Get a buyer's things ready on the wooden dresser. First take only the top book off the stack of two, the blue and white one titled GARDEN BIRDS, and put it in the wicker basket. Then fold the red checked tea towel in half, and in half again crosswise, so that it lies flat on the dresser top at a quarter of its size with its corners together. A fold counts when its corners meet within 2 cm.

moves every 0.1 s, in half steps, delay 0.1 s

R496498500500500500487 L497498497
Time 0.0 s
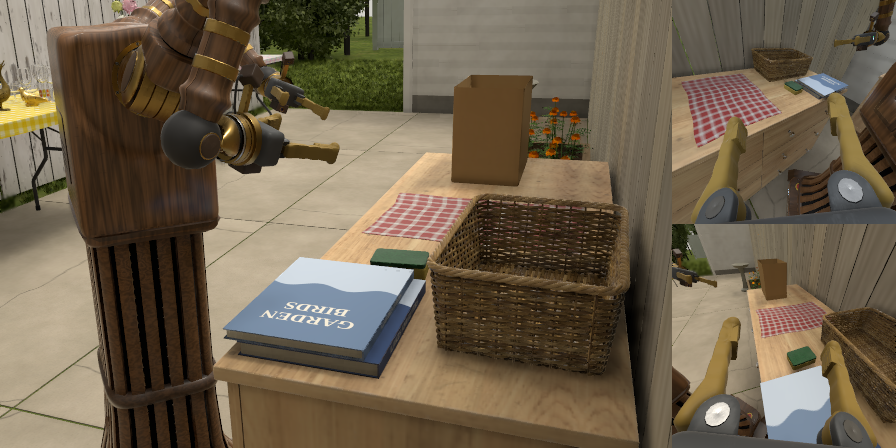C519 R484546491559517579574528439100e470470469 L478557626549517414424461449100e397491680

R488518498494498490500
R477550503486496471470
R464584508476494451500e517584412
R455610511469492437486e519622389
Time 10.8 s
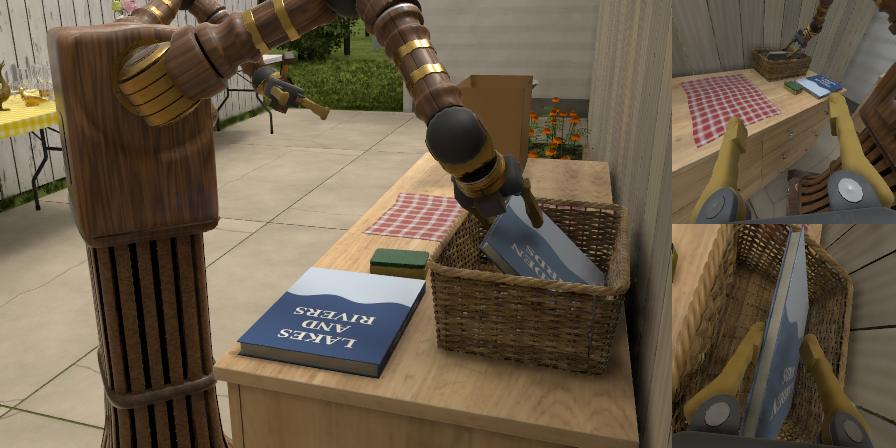C519 R560580479549575544587465465049e498493505 L478557626549517414424461449100e397491680

R481544505469514536505
R483542505466514535500
R484540504466512533507
R486542503471510529500e510566569
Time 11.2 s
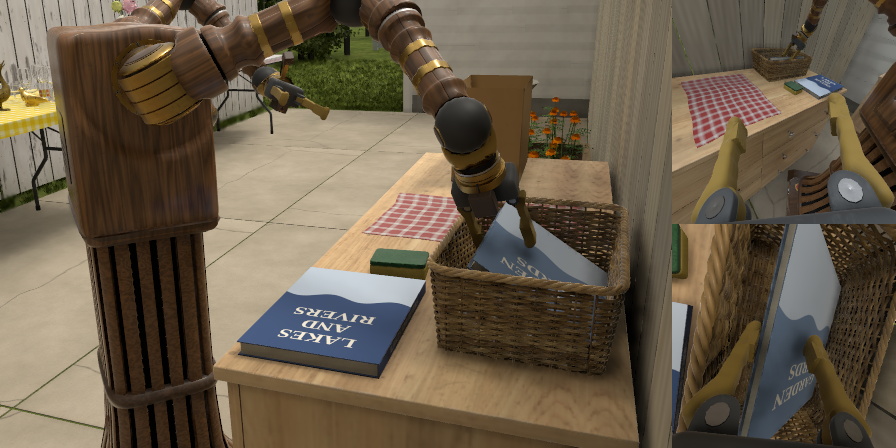C519 R557588480535590526590476463061e499497517 L478557626549517414424461449100e397491680

R488542503479506523507
R490540502488504518500
R494534500496502512500
R496522500
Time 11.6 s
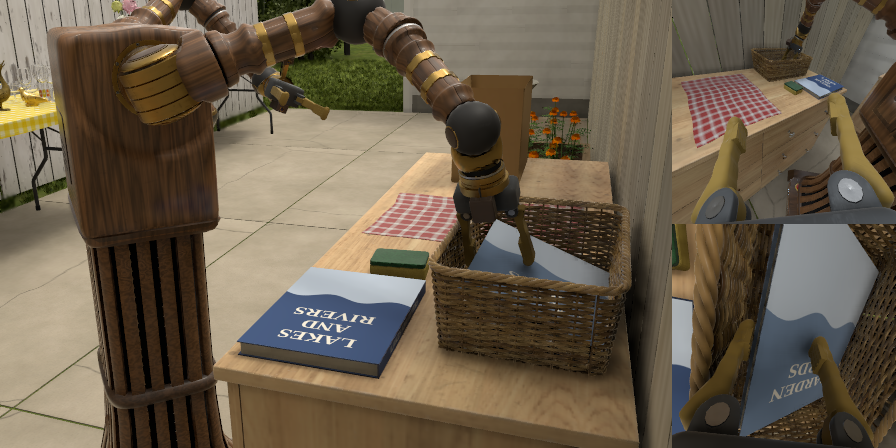C519 R556595481524596516591483462068e500504523 L478557626549517414424461449100e397491680

hold
hold
hold
hold
R494482496
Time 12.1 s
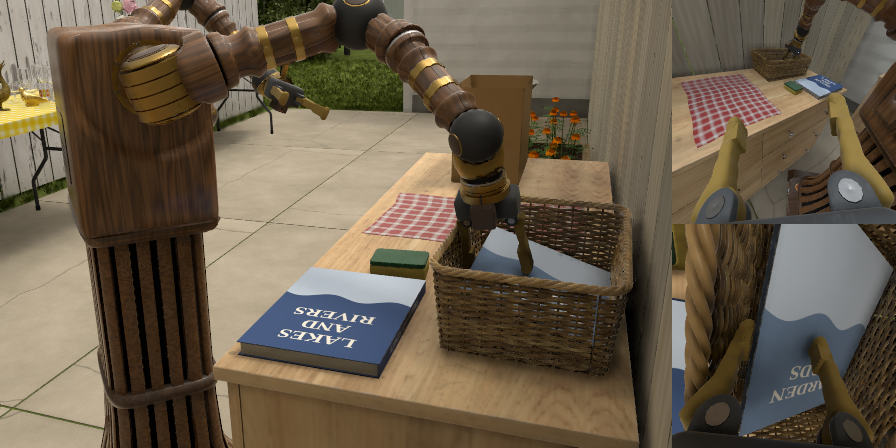C519 R556596481523596516591484462068e500505523 L478557626549517414424461449100e397491680

R491466493500500500496 L502500499502500499495
R485440489e494486507 L521510494510496498500
R481420484500500500490e490476508 L545522489519494495490
R479396485501502497500e483460511 L572534482529490493500
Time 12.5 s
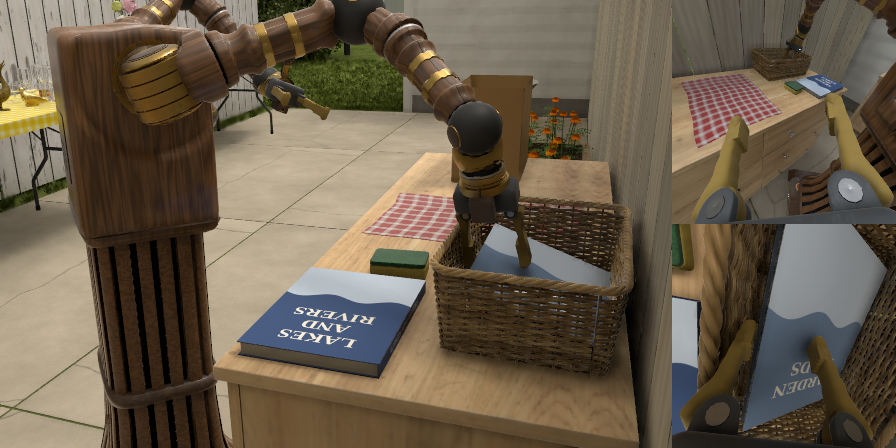C519 R554591480524596516591484462061e498500523 L480558625549519415424463447092e399491679

R481382490502504495492e475450514 L591542479538488492493
R492382512505510485500e467448526 L601544477539486491500
R505392535508516476494e462452539 L604544474542484492493
R519410559513528467500e457460554 L604540474539484491500
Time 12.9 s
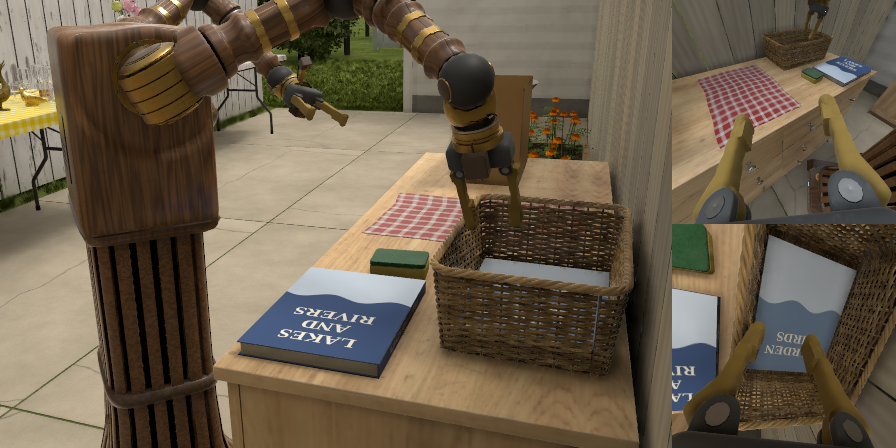C519 R552572480529594517589480459044e492489527 L495564622555533423426478437079e410492675

R528426577519538462500e455472565 L599536474538484492493
R532442582524548463500 L594532471534482493500
R532456580527556466500 L588532467533482496492
R533468577529562471500 L587530464532480498500
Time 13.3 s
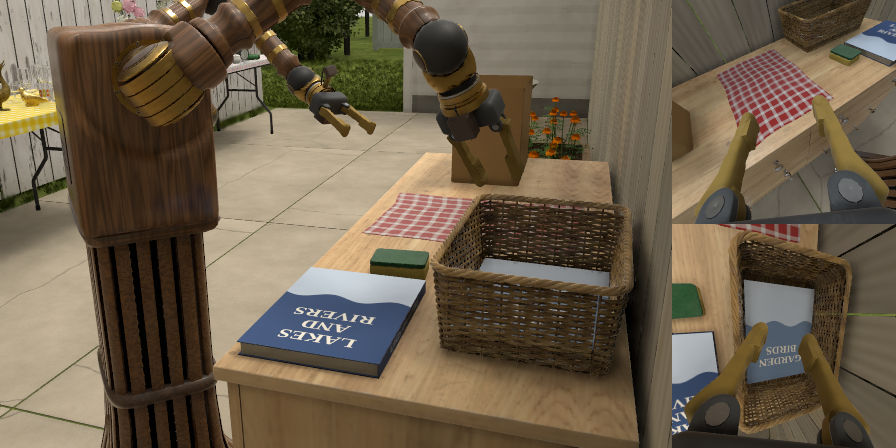C519 R558561492551584517572469438041e483482537 L512571618563545436431495428065e421495669

R531478578531564475500e460496557 L583532459530480499492
R534486586529568480500e457486543 L575532451529478503500
R534494592526570485500e460476524 L570532453528474506493
R531506595522570496500e474476504 L565532457529470512500
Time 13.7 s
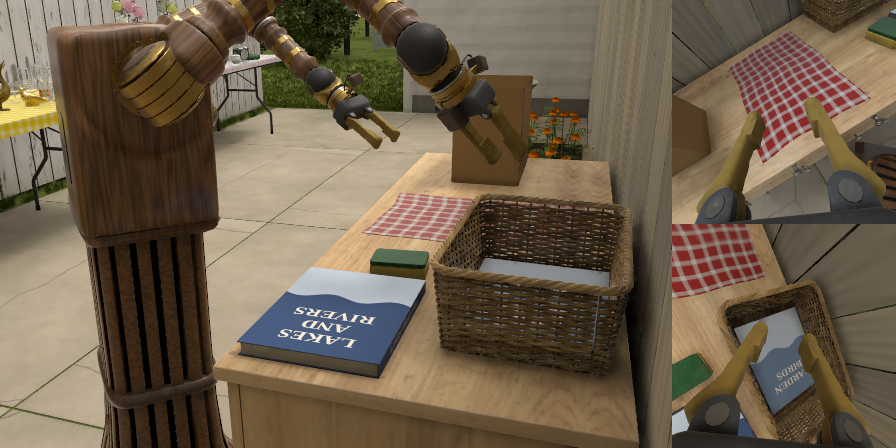C519 R564557505567574508540473412041e474478545 L527575612568555452438508422049e429507667

R524514587518562502500e493476477 L554532463525470514500e574554432
R515512561512542502500e511476453 L532524468518478512500
Re526478434
R494502507e534480422 L496504491
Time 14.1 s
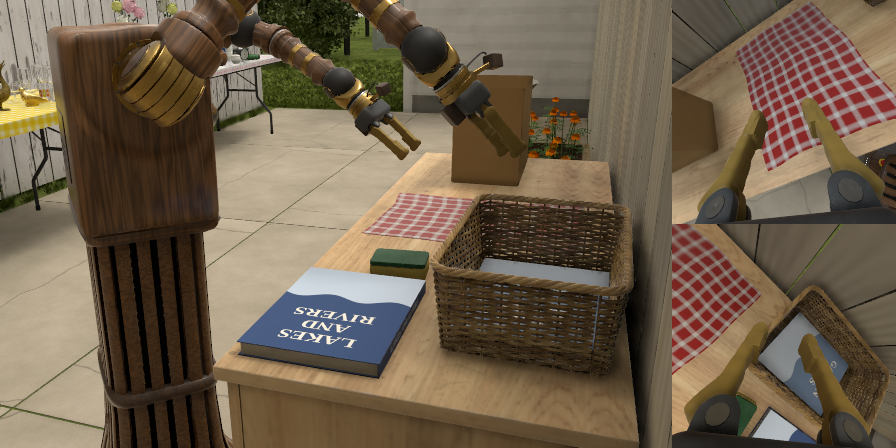C519 R569559519567574493509482402041e470471540 L537580606569565469449514415045e437512660

R490508502500502500500e543482401 L491502495501496502496
R504510520504510499500e560492364 L494510491503494507500
R515514544508522499500e570514382 L498520484506488515500
R520518561512532497500e573538424 L500526478509484522500
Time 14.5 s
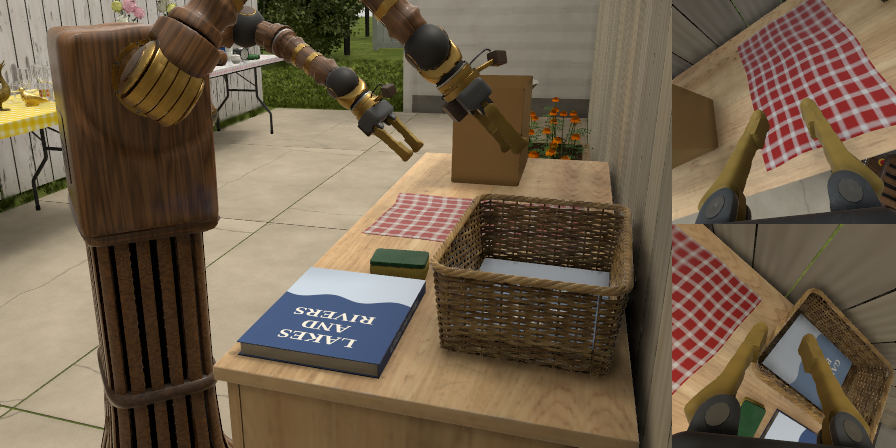C519 R571559522567573490504483402041e474466524 L537581606569567472452514414041e439511657

R523526579515540500500e576566481 L493534472508482531500
R531534600520546501500e582590522 L480546471507480545500
R535540605522546502500e580606544 L466552468503480552500
R533540599520544501500e574612550 L455554468502482555500
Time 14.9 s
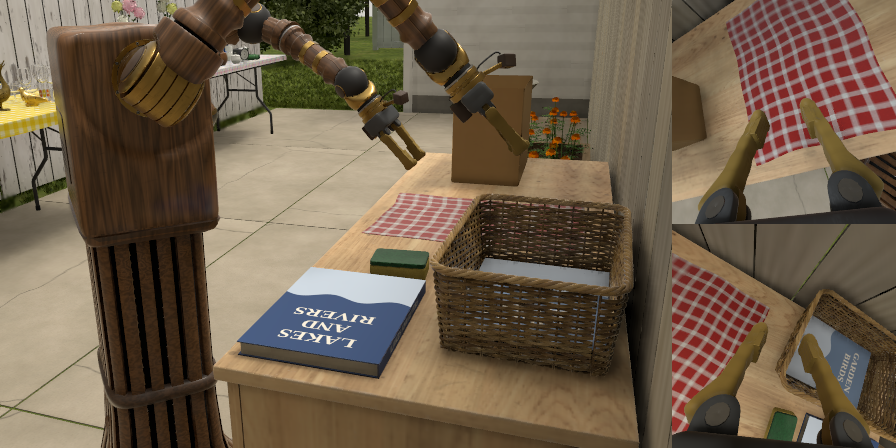C519 R576563535564574482481492402041e482474524 L537587603557580482459509409041e445510647

R522530573515532500500e557598542 L457542472501488545500
hold
R500506515 L484508491498496512500
R495500504 L492498497499498503500
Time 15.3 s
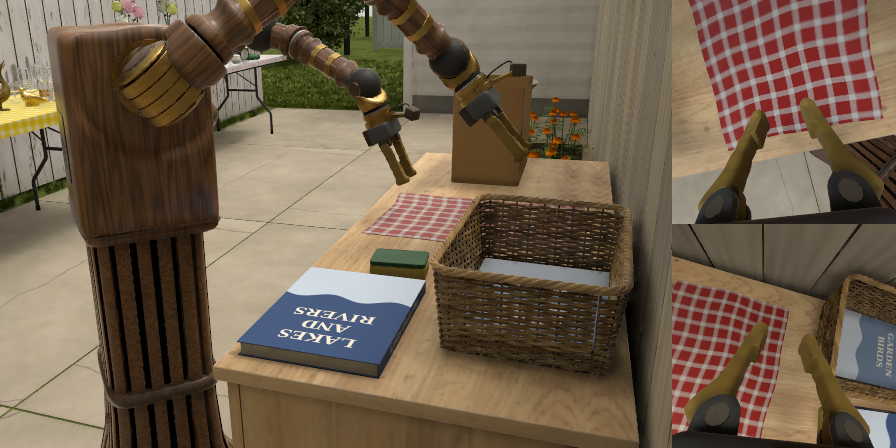C519 R580568546560577476464499407041e487482529 L532594599538591485464500407041e448514642

hold
L496498500
hold
hold
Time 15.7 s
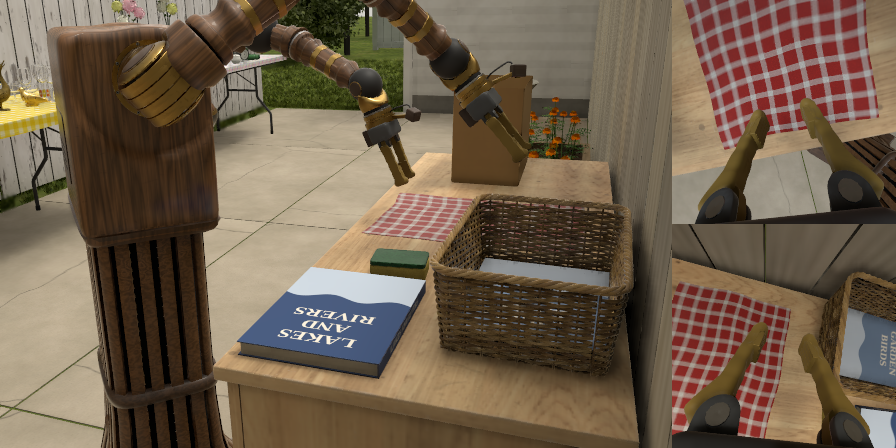C519 R580568547560577477464500407041e487482529 L532594599538591485464500407041e448514643

L493496498
R496496500 L492496497
hold
hold
hold
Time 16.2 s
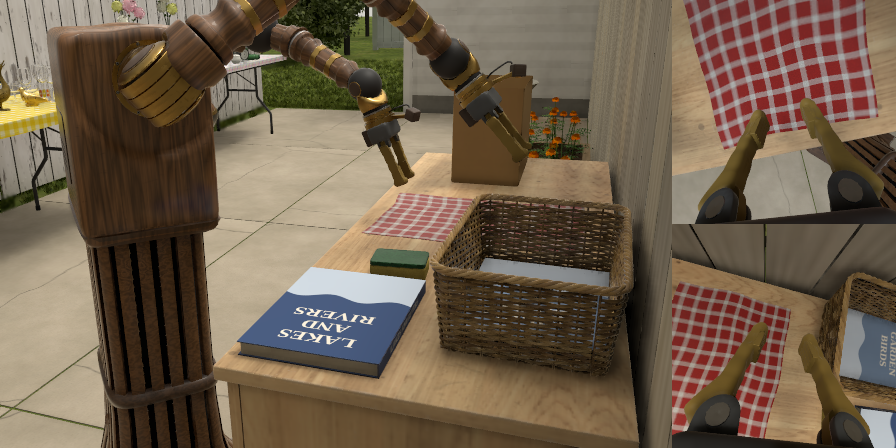C519 R580568547560577477464500407041e487482529 L532593598538591485464500407041e448514643

L496502500
L496526500499500492500
L496552500497500486500
L494576500495500481500
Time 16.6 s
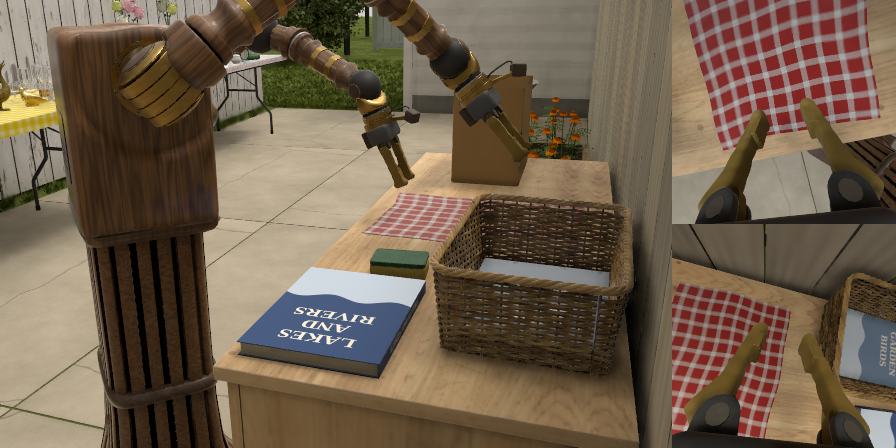C519 R580567547560577477464500407041e487482529 L532597599541590485464500407041e448515643

L494582500495500481500
L493570498
L492552497497500493500
L492528497
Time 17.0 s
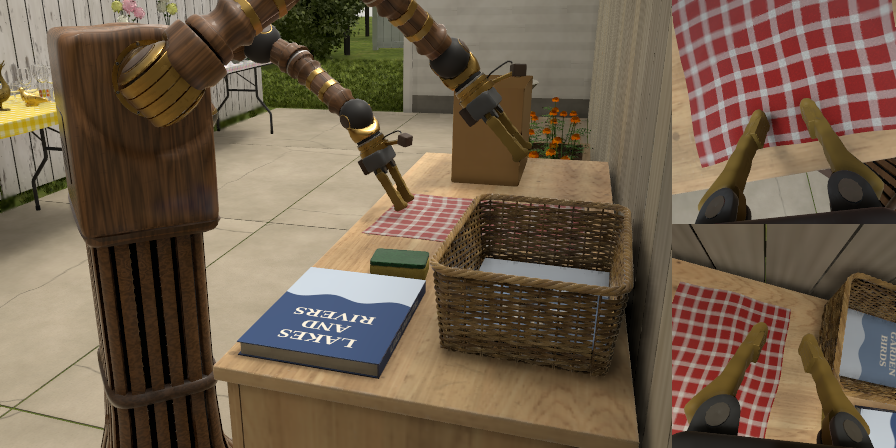C519 R580568547560577477464500407041e487482529 L532609599548586482464500407041e448521643

hold
hold
hold
L491506499501500502490
L491506499502500506490
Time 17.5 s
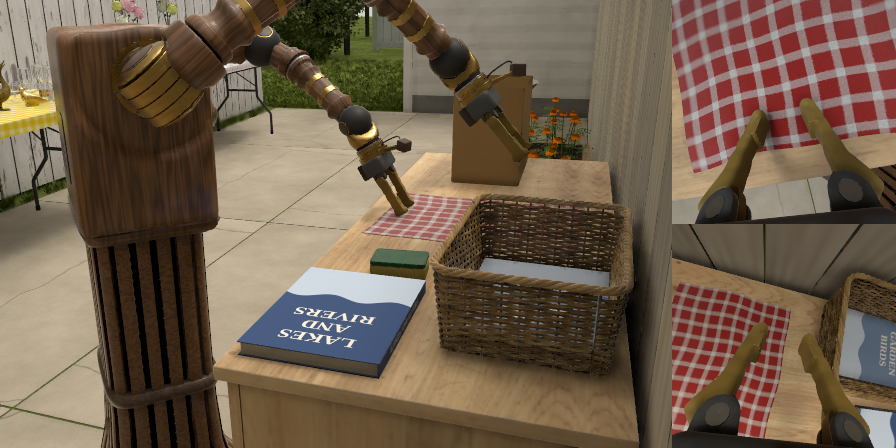C519 R580567547560577477464500407041e487482529 L532610599548586481464500407041e448522644

L493506498503500507490
L492504497503500507490
L492504497505500507490
L491504495503500507490
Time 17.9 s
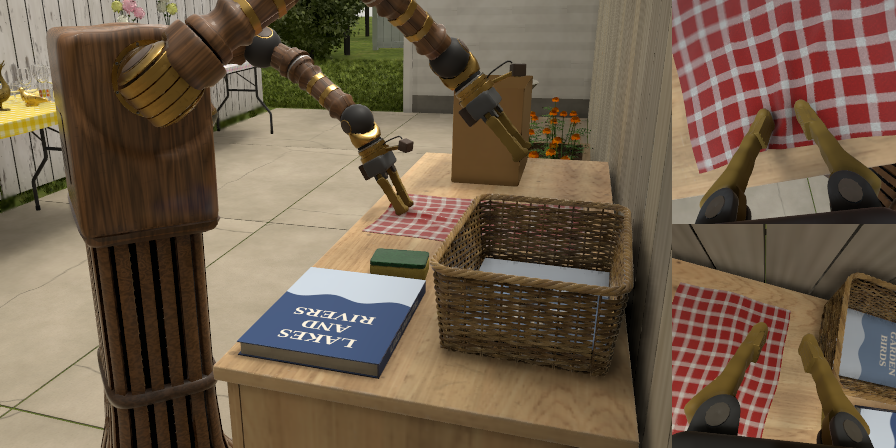C519 R580567547560577477464500407041e487482529 L532610599546587483464500407021e449523643

L492504497503500507490
L493502498503500507494
L493502498503500507494
L492500497503500507500
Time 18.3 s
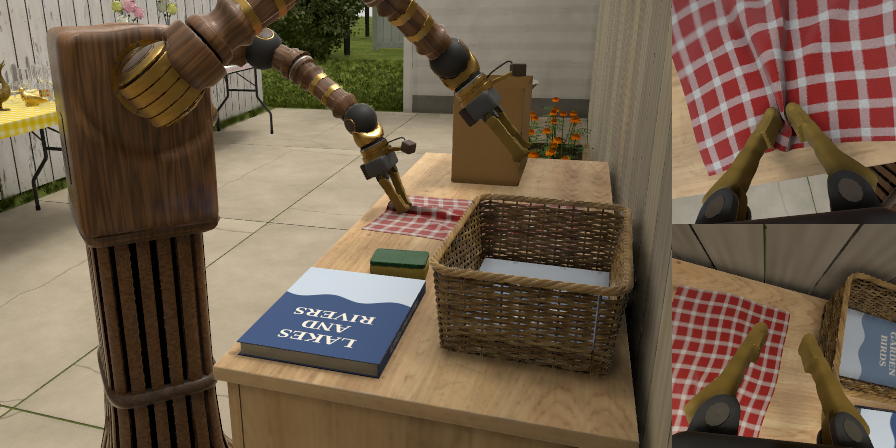C519 R580567547560577477464500407041e487482529 L532611599542589484464500407002e449524641

L492500497503500507500
L492500497503500507500
hold
hold
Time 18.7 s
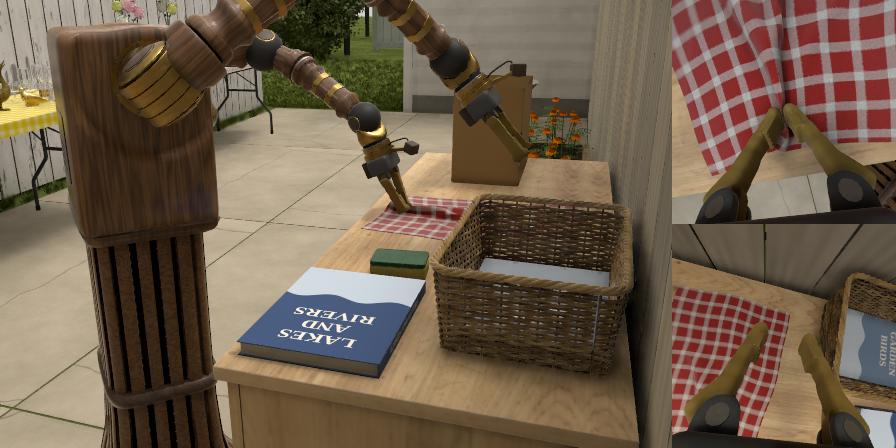C519 R580567547560577477464500407041e487482529 L532611599538591485464500407002e450525640

hold
hold
R493508514 L470488505
R493520531 L448480514
R489538558 L422476526
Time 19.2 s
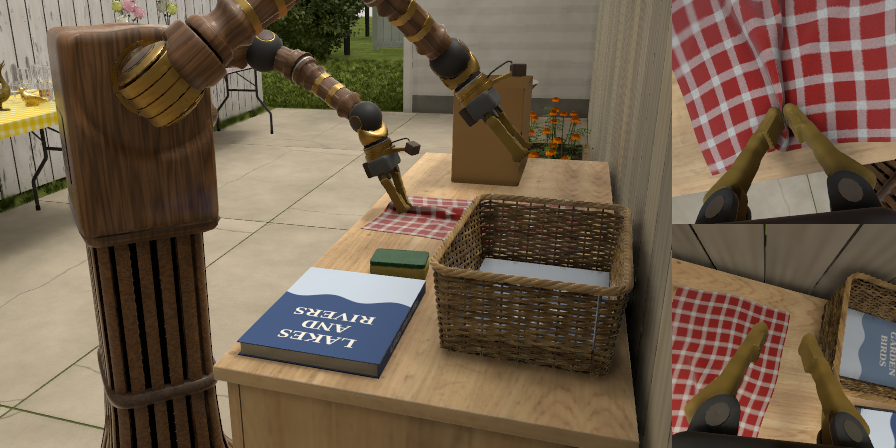C519 R580568548560577477464500407041e487483530 L530611599538592486464500407002e449522642

R487550581499500498500 L407480532
R486562594499500496500 L400488535
R486566600 L397494534
R486566600500498496500 L397496534
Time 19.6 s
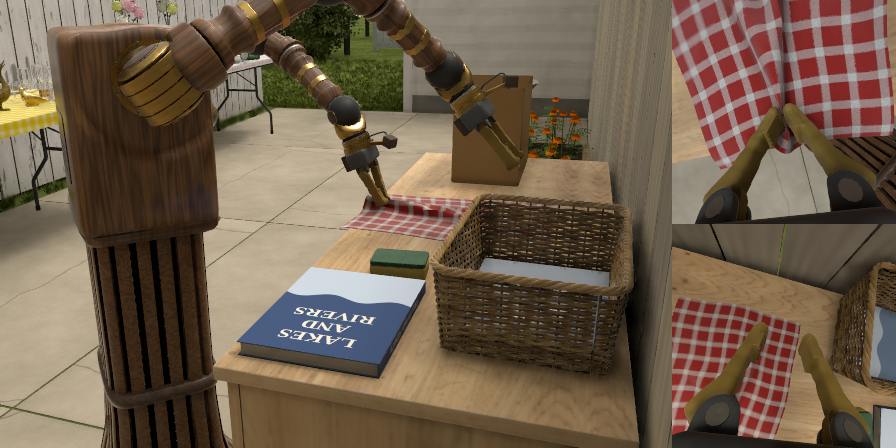C519 R579577560560576476464499407041e488493540 L516608605538591485464500407002e443513652

R485564598500498496500 L399498533
R485558588 L409498530
R486548572500500496500 L422498525e474494532
R487530544 L446500515
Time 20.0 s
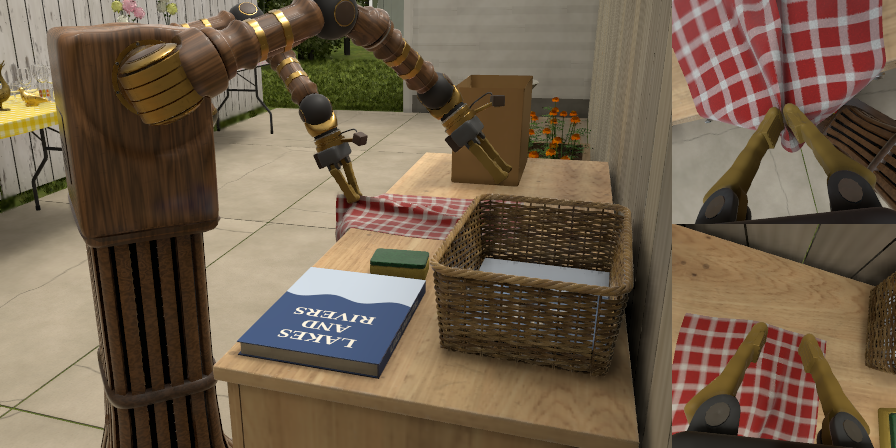C519 R578587577561575476464500407041e489508549 L502607610539591485464500407002e436509661

hold
R491500504
hold
hold
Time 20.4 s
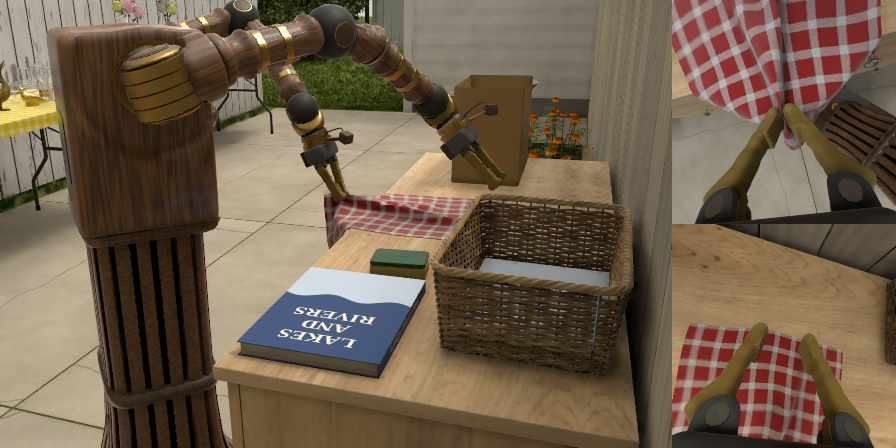C519 R578590581562574476464500407041e489511551 L497607612538591485464500407002e434508662

hold
hold
hold
hold
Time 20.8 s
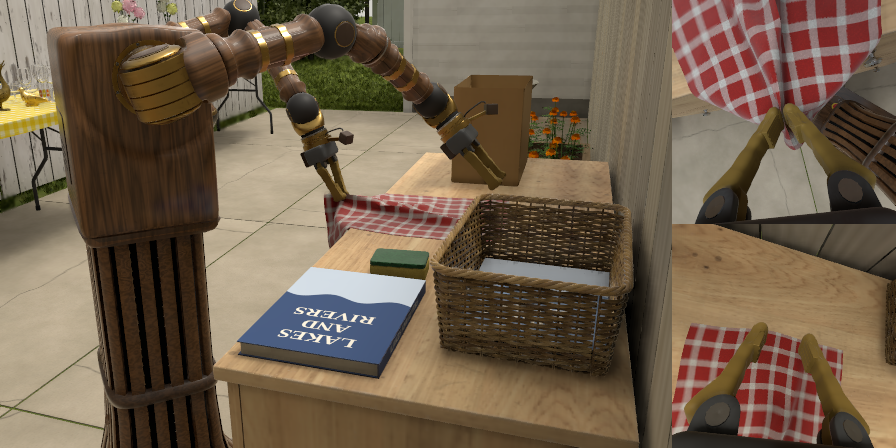C519 R578590581562574476464500407041e489511551 L497607612538591485464500407002e434508662

hold
L493500498
hold
hold
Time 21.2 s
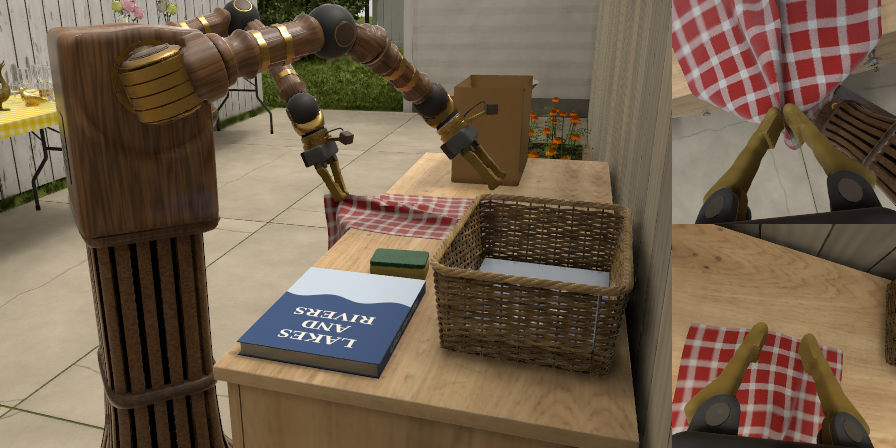C519 R578590581562574476464500407041e489511551 L497607612538591485464500407002e434508662

hold
hold
hold
hold
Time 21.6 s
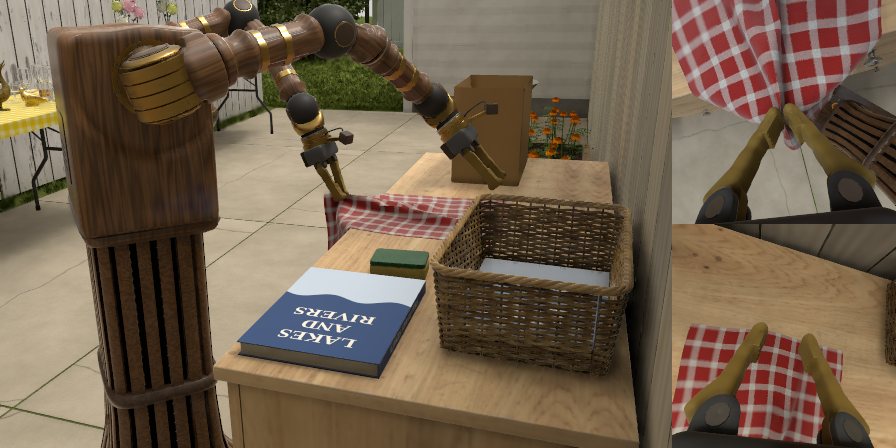C519 R578590581562574476464500407041e489511551 L497607612538591485464500407002e434508662

hold
hold
hold
hold
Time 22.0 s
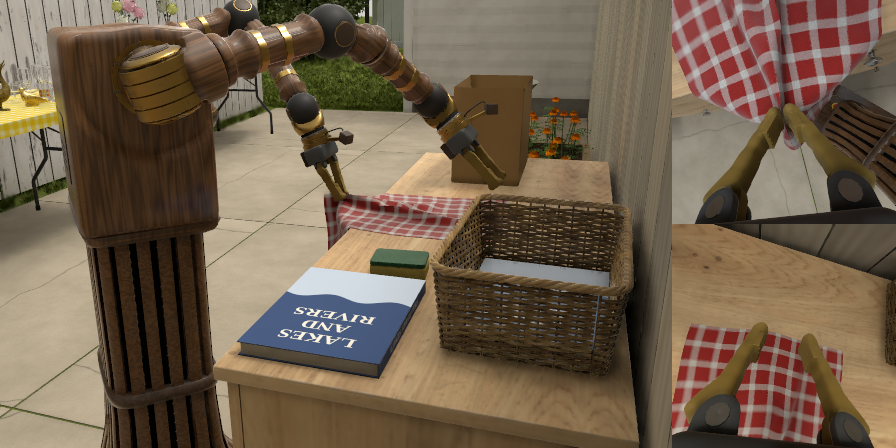C519 R578590581562574476464500407041e489511551 L497607612538591485464500407002e434508662

hold
hold
hold
hold
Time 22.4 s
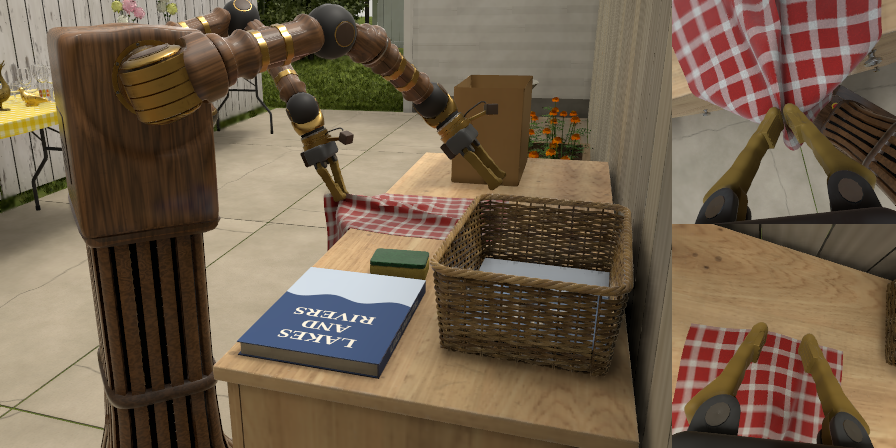C519 R578590581562574476464500407041e489511551 L497607612538591485464500407002e434508662

hold
hold
hold
hold
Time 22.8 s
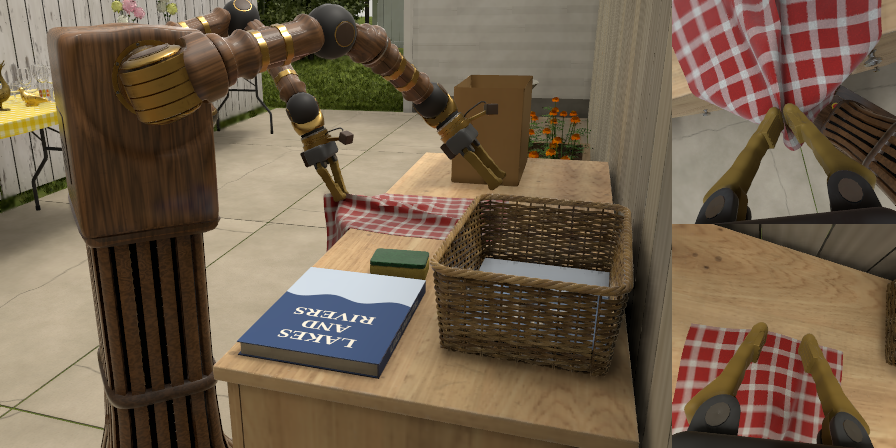C519 R578590581562574476464500407041e489511551 L497607612538591485464500407002e434508662

hold
hold
hold
hold
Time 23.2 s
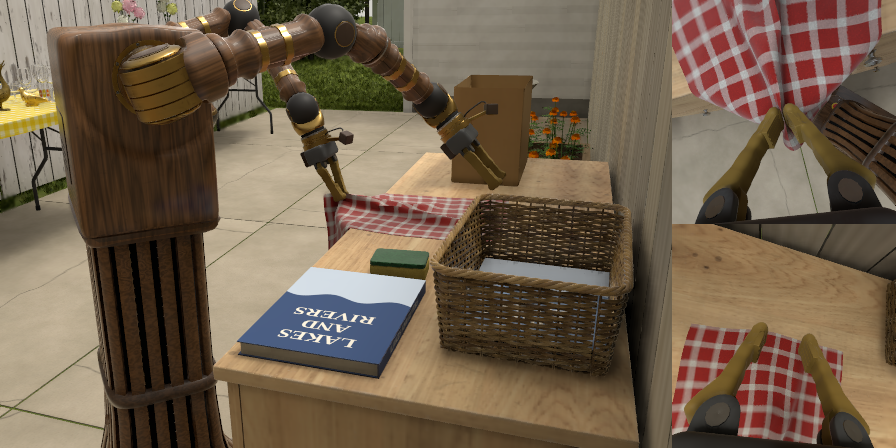C519 R578590581562574476464500407041e489511551 L497607612538591485464500407002e434508662

hold
hold
hold
hold
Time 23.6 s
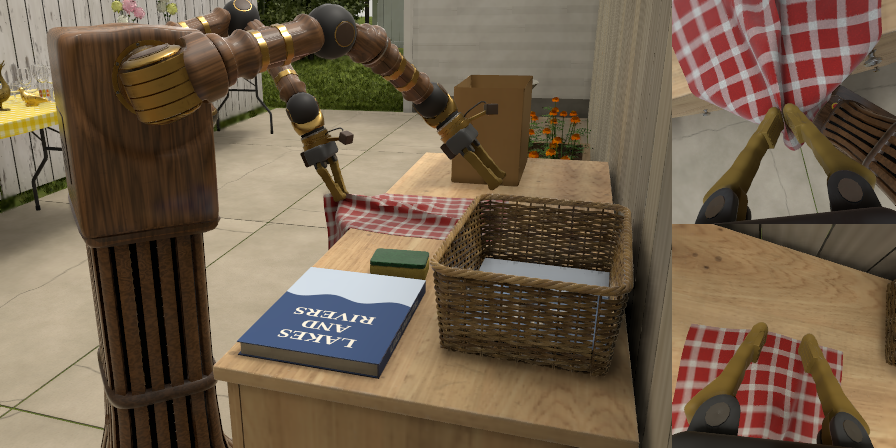C519 R578590581562574476464500407041e489511551 L497607612538591485464500407002e434508662

hold
hold
hold
hold
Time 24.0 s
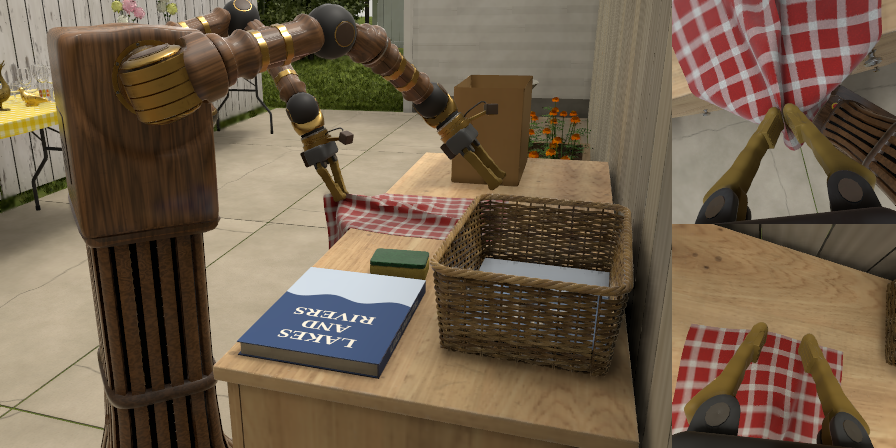C519 R578590581562574476464500407041e489511551 L497607612538591485464500407002e434508662

hold
hold
hold
hold
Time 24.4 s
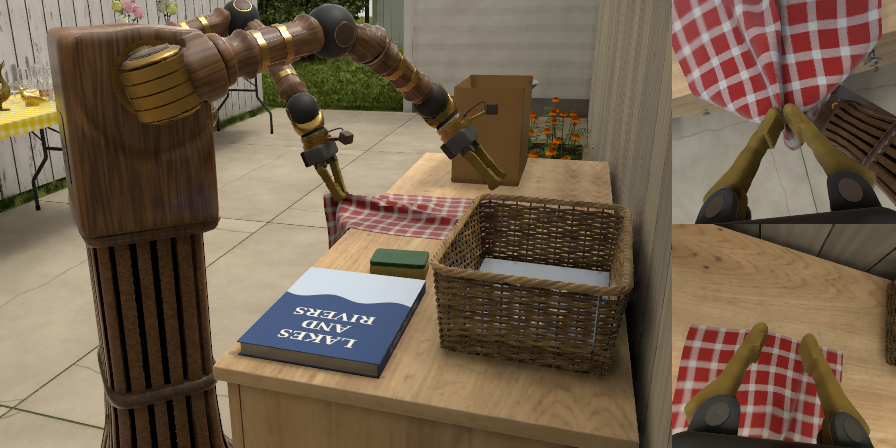C519 R578590581562574476464500407041e489511551 L497607612538591485464500407002e434508662

hold
hold
hold
hold
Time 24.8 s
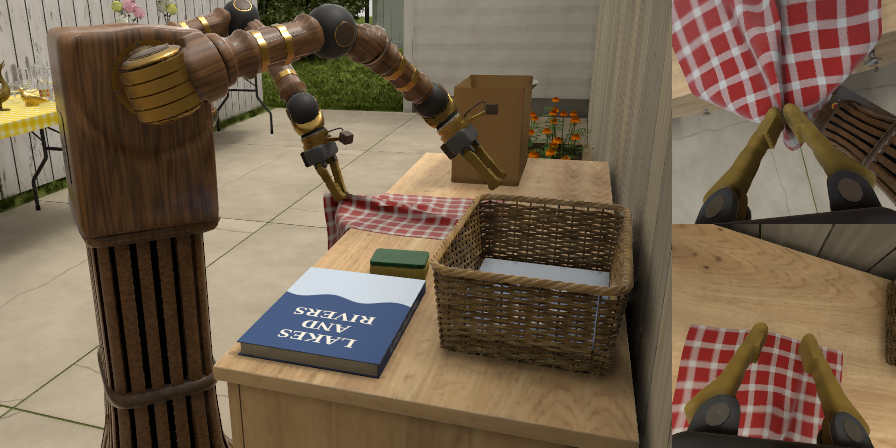C519 R578590581562574476464500407041e489511551 L497607612538591485464500407002e434508662

hold
hold
hold
hold
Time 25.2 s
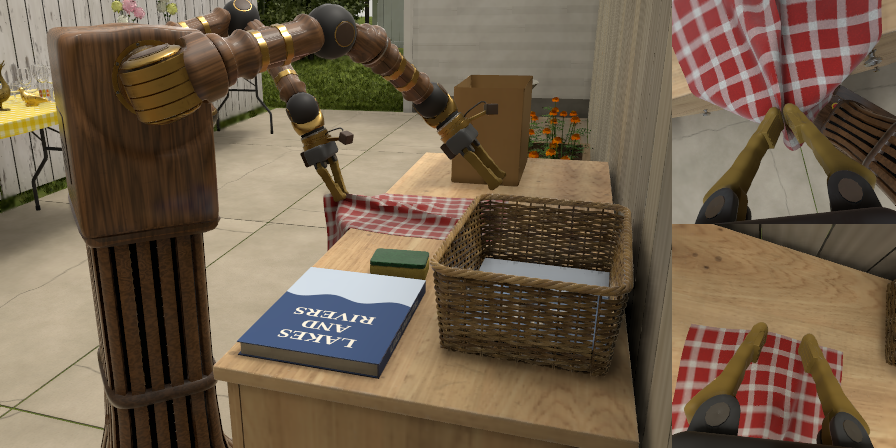C519 R578590581562574476464500407041e489511551 L497607612538591485464500407002e434508662

hold
hold
hold
hold
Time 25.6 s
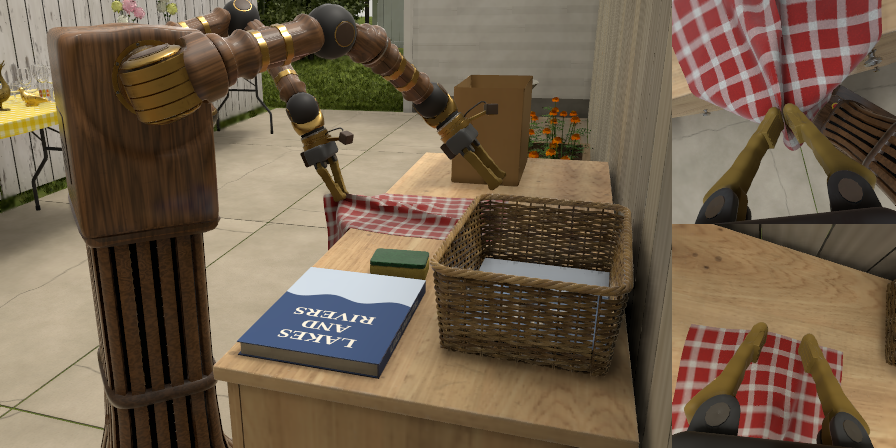C519 R578590581562574476464500407041e489511551 L497607612538591485464500407002e434508662

hold
hold
hold
hold
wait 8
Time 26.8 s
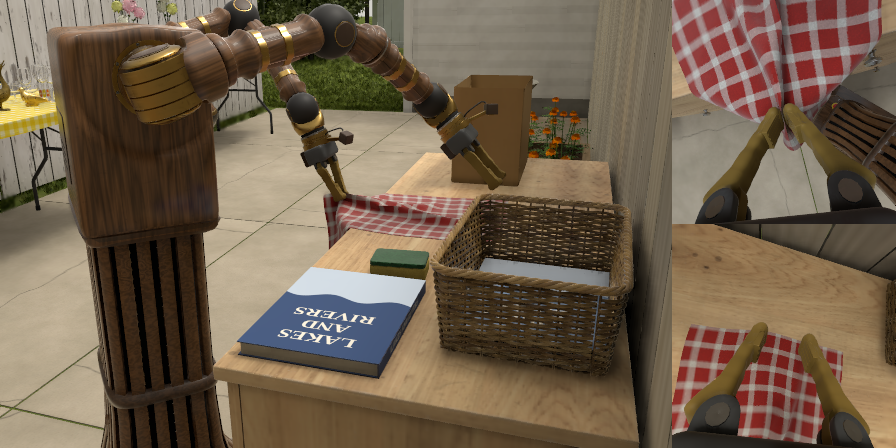C519 R578590581562574476464500407041e489511551 L497607612538591485464500407002e434508662

hold
hold
hold
hold
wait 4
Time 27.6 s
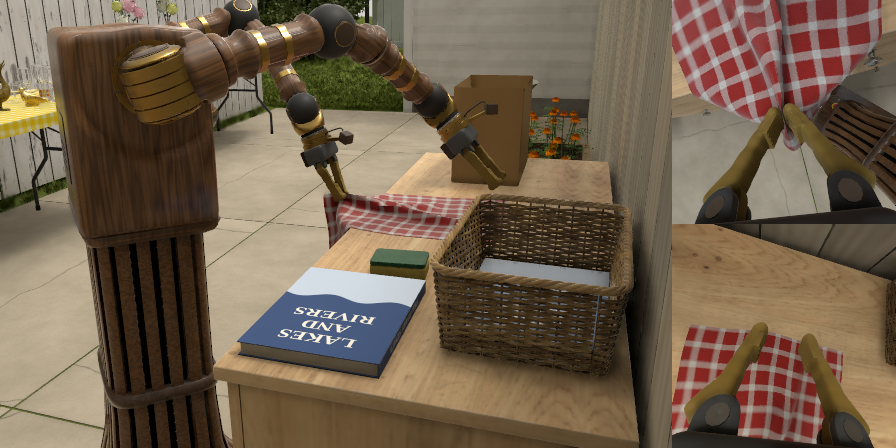C519 R578590581562574476464500407041e489511551 L497607612538591485464500407002e434508662

hold
hold
hold
hold
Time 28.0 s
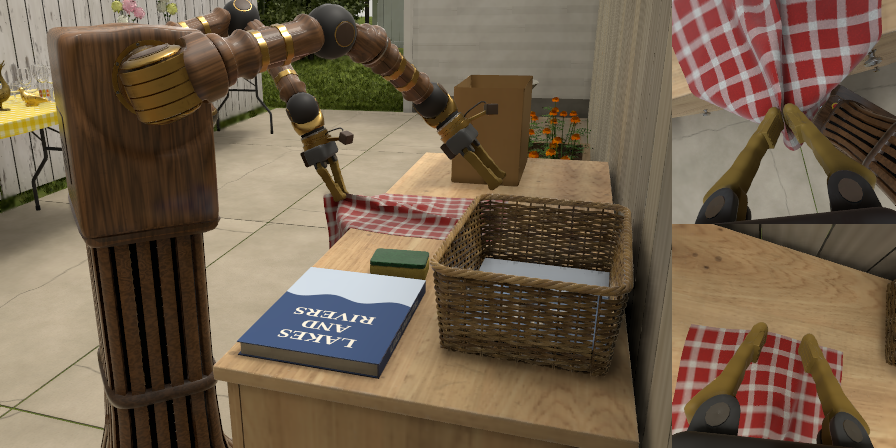C519 R578590581562574476464500407041e489511551 L497607612538591485464500407002e434508662

hold
hold
hold
hold
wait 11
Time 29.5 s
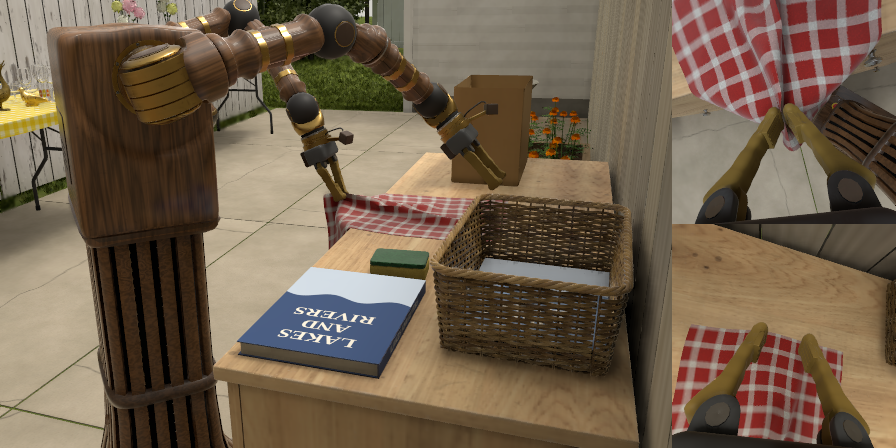C519 R578590581562574476464500407041e489511551 L497607612538591485464500407002e434508662

hold
hold
hold
R490502497499498498500
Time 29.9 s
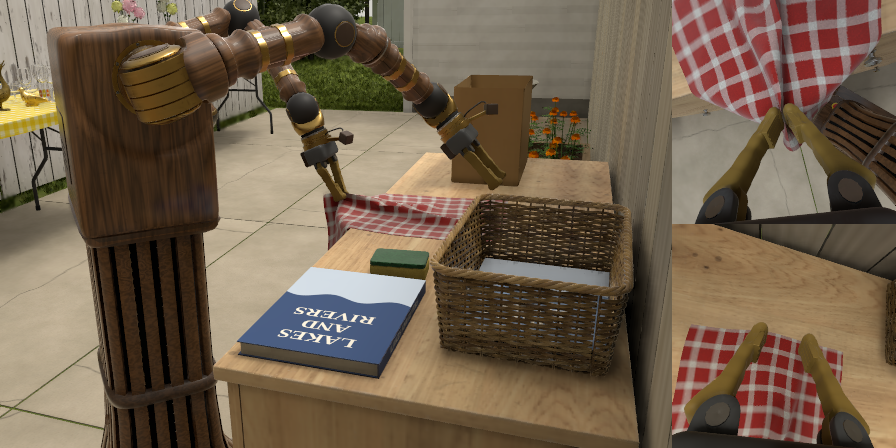C519 R578590581562574476464500407041e489511551 L497607612538591485464500407002e434508662

R488528503497498493500
R485558506495498487500
R482584509493498481500
R481592507492498480500
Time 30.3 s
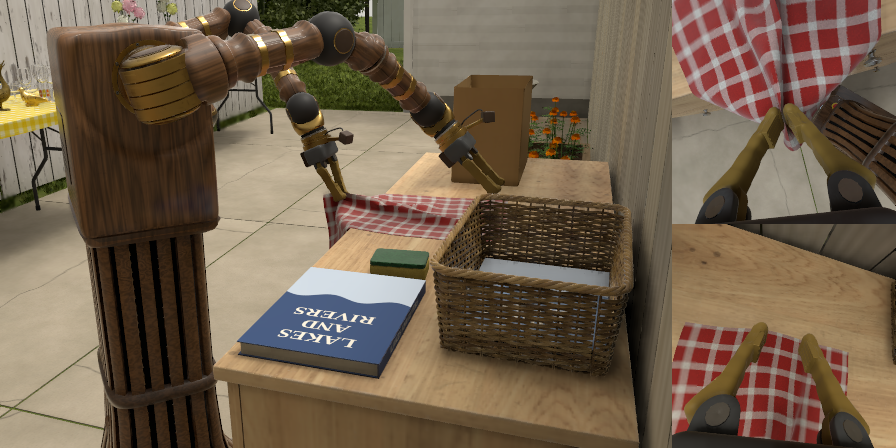C519 R578598582566570474464500407041e488517554 L497607612538591485464500407002e434508662

R481580505
R483560500
R486532497
hold
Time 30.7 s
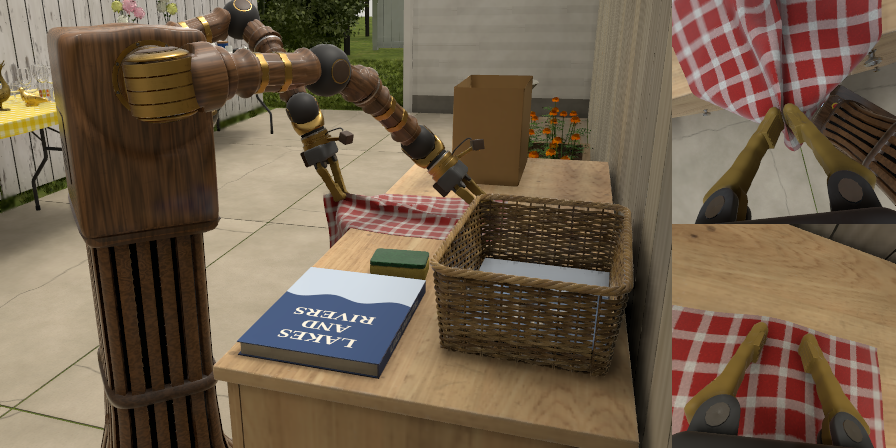C519 R577609583571565473464500407041e486529556 L497607612538591485464500407002e434508662

hold
hold
hold
hold
R484506493501500504490
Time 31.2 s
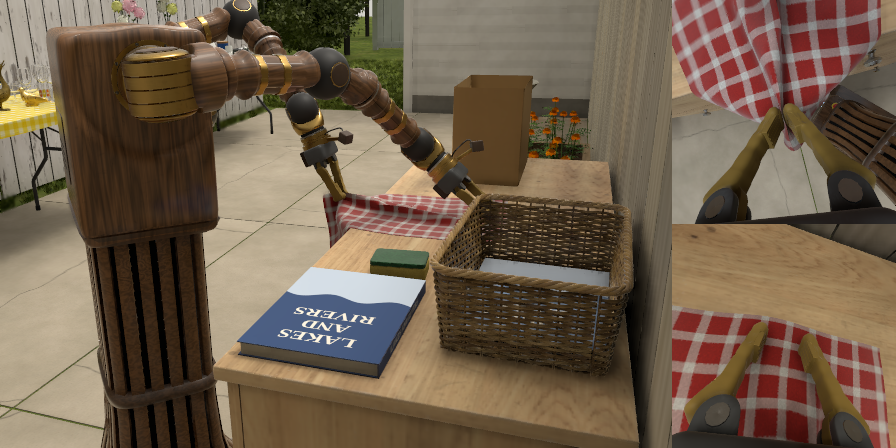C519 R577609583571565473465500407041e486530556 L497607612538591485464500407002e434508662

R484504493502500506490
R486504493503500507490
R486502493503498507490
R486502493503498507490
